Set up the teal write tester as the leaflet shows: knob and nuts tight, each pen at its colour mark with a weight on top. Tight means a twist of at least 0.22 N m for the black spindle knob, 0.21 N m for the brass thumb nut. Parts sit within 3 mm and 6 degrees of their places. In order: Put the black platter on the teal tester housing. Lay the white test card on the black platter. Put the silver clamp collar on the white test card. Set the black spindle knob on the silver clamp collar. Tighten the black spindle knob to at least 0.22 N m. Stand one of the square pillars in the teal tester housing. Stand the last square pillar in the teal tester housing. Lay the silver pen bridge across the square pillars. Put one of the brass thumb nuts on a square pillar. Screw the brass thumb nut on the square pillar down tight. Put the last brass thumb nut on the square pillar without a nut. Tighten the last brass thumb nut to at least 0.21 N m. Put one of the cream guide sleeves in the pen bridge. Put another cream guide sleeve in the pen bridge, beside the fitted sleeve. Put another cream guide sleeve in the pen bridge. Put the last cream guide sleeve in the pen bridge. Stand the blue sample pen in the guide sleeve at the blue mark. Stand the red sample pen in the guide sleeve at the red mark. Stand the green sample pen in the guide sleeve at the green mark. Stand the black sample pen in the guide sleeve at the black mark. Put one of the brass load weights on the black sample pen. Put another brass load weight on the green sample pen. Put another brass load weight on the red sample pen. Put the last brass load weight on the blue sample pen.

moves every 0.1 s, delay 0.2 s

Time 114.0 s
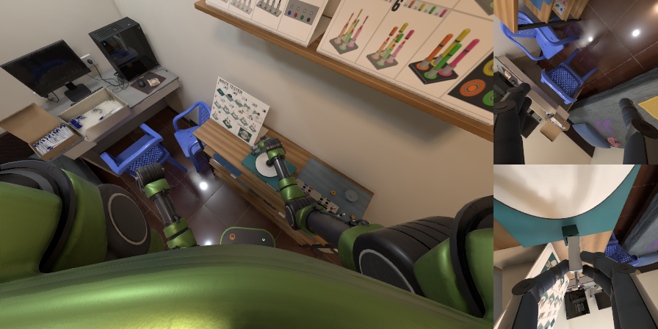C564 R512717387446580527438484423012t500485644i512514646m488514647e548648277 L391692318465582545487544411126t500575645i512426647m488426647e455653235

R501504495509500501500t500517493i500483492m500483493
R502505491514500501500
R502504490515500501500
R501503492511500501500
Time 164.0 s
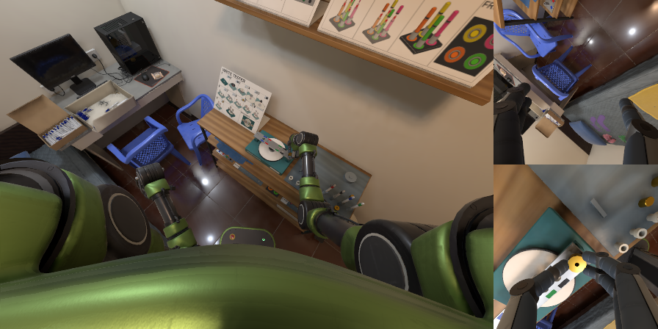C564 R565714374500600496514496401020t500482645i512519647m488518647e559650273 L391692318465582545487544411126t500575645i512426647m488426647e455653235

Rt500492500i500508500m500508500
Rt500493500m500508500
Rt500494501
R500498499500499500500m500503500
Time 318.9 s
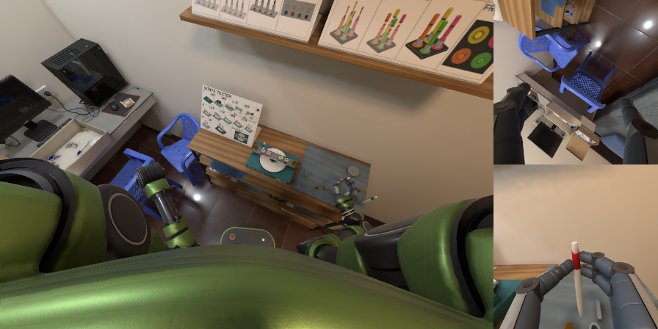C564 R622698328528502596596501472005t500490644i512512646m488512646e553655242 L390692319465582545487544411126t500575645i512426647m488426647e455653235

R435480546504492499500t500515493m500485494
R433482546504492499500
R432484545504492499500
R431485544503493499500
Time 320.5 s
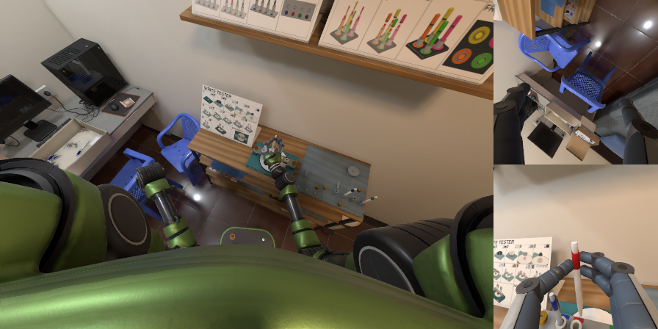C564 R534682377519501598598501481005t500490644i512512646m488512646e556655237 L391692318465582545487544411126t500575645i512426647m488426647e455653235

hold
Ri500487495
hold
hold
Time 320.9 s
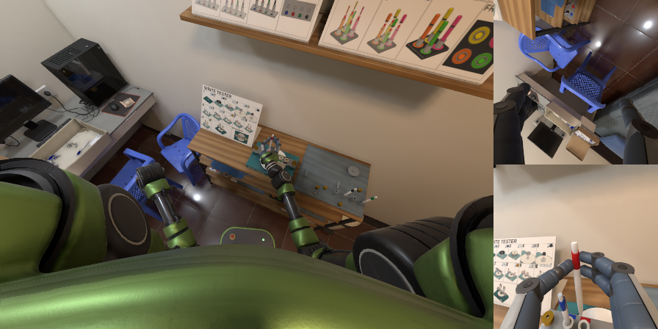C564 R533682377518502598598501482005t500489644i512512646m488512646e556655238 L391692318465582545487544411126t500575645i512426647m488426647e455653235

hold
hold
R501499498
R502499498
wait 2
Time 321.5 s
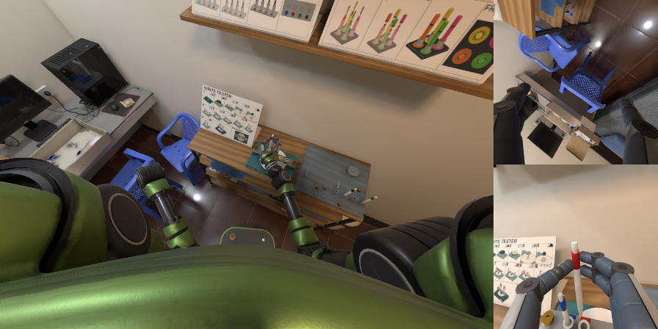C564 R533682377518502598598501482005t500489644i512512646m488512646e556655238 L391692318465582545487544411126t500575645i512426647m488426647e455653235

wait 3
R500499499
hold
hold
R500509500500500499500t500512495
R499519501500500497500
R499528501
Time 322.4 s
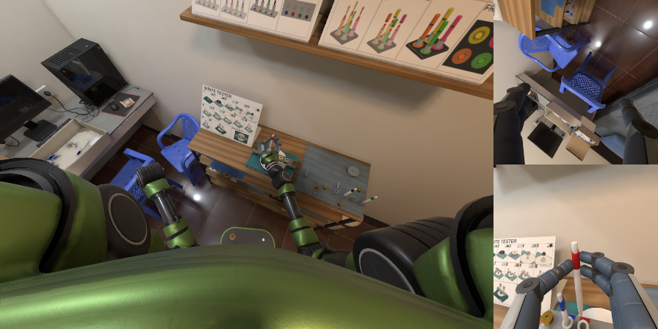C564 R533682377518502598598501482005t500489644i512512646m488512646e556655238 L391692318465582545487544411126t500575645i512426647m488426647e455653235

R500531500
R501533499500500499500
R501533498
R501530498
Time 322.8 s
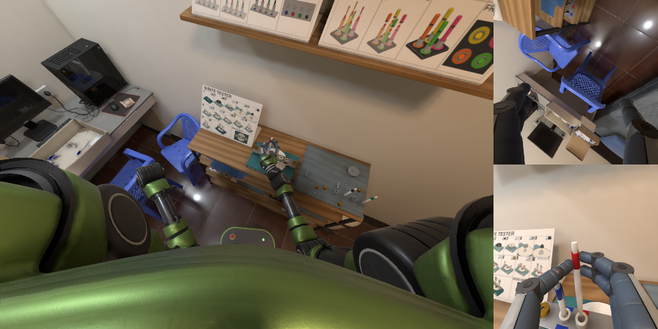C564 R533692378518501598598498482005t500489644i512512646m488512646e555655242 L391692318465582545487544411126t500575645i512426647m488426647e455653235

R501526498
R500521499
R499518498
R499511498
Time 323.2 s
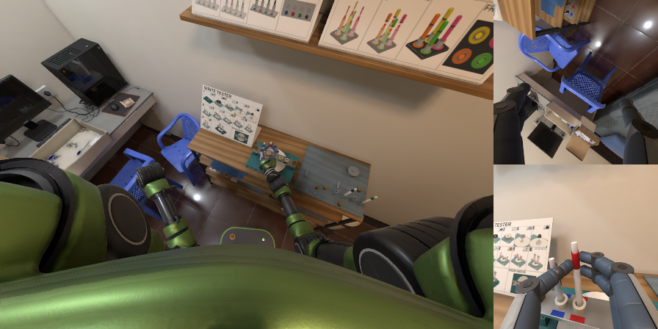C564 R533702377518501598598498482005t500489644i512512646m488512646e554655247 L391692318465582545487544411126t500575645i512426647m488426647e455653235

hold
hold
hold
hold
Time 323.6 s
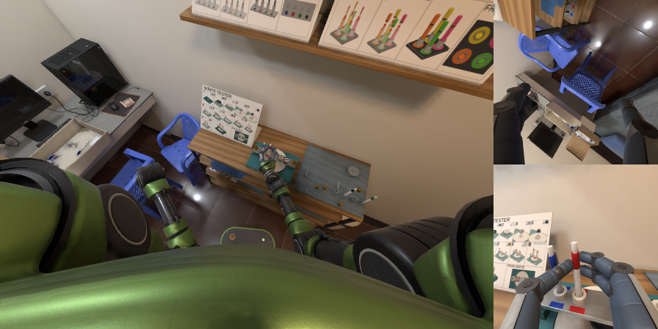C564 R533705377518501598598498482005t500489644i512512646m488512646e554655249 L391692318465582545487544411126t500575645i512426647m488426647e455653235

hold
R500501499
R500502499
R500503499
R500503499t500509497i500491496m500490496
R500502499501501500500t500503499i500497499m500497499
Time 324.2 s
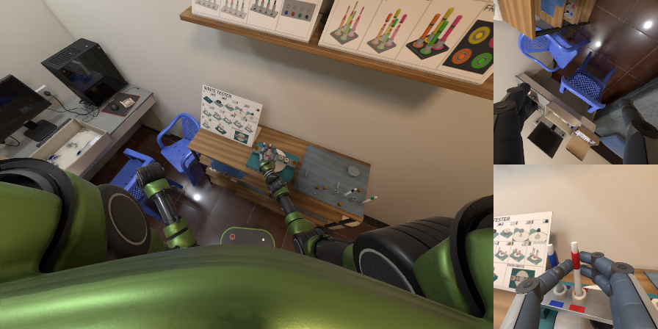C564 R533706377518501598598498482006t500489644i512512646m488512646e554655250 L391692318465582545487544411126t500575645i512426647m488426647e455653235

Rt500499500i500501500m500501500
Rt500498500i500502500m500502500
R501500499500501500500t500497500i500503500m500503500
Rt500496500i500504500m500504500
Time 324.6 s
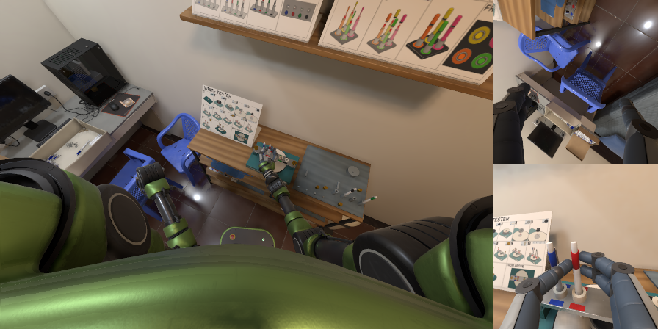C564 R533706377519500598598498481009t500487645i512513646m488513647e554655250 L391692318465582545487544411126t500575645i512426647m488426647e455653235

Rt500494500i500505500m500505500
R500499499
hold
hold
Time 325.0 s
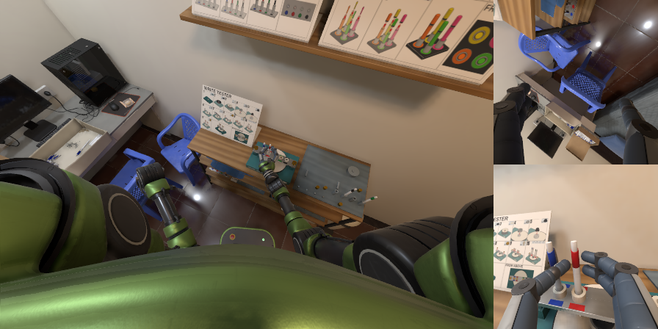C564 R533706377520501598598498480019t500482645i512518646m488518646e554655250 L391692318465582545487544411126t500575645i512426647m488426647e455653235

hold
R499499493
R498499481500499501500
R500500467t500498500i500501500m500501500
R506502457
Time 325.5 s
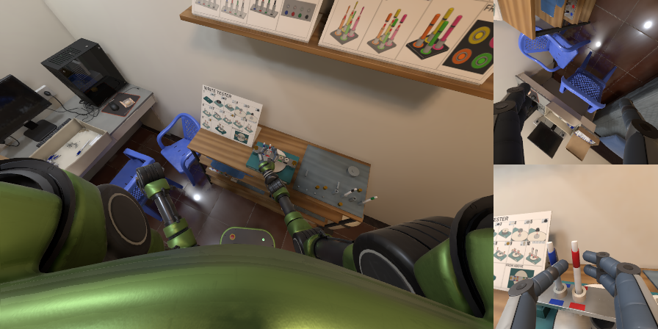C564 R532706374519501598598498481021t500480645i512519646m488519647e554655248 L391692318465582545487544411126t500575645i512426647m488426647e455653235

R521505454502501500500
R540508455503503500500
R557512458503505500500
R567514462503507501500
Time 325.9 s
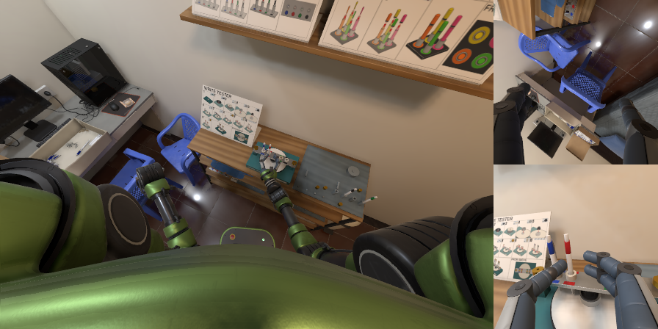C564 R540708360521500598598499479024t500479645i512520646m488520647e557655236 L391692319465582545487544411126t500575645i512426647m488426647e455653235

R572514464503509501500
R574514465504510501500
R574513466504510501500
R572511467503510500500
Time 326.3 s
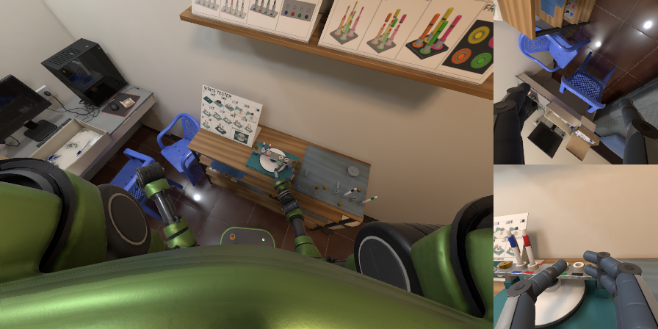C564 R561712349528497596596500472024t500479645i512520646m488520647e553654229 L391692319465582545487544411126t500575645i512426647m488426647e455653235

R569509467502510501500
R567507466501510501500
R566506465499510501500
R566503464498510501500
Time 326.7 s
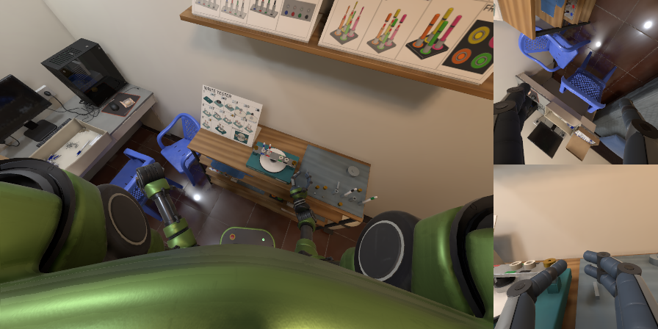C564 R585716338538495593593502462024t500479645i512520646m488520647e548654232 L391692319465582545487544411126t500575645i512426647m488426647e455653235

R567502461497510501500
R569501459497510501500
R571501457497510501500
R573500457497510501500
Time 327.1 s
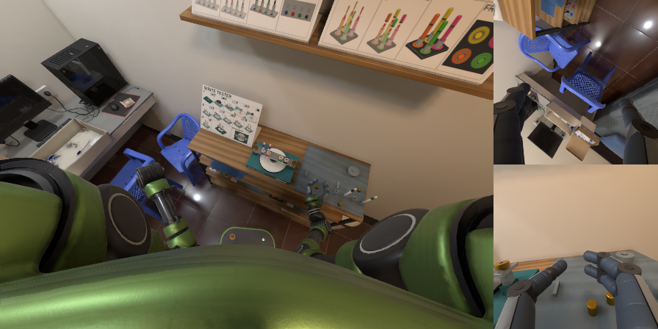C564 R607717325547498588588502453024t500479645i512520646m488520647e547655237 L391692319465582545487544411126t500575645i512426647m488426647e455653235

R574499457497510501500
R576498458497509501500
R576498460497509502500
R578498463497509502500
